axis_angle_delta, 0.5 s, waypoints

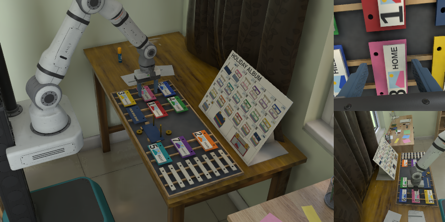R 522 78 40, 0 0 -100, -100 1 0, 67. Camera -32 -1389 1112, 32 73 -60, 92 -40 1

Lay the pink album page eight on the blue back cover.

position: 0.0 0.0 -1.2; rotation: 0.55 0.15 -0.82 0.8
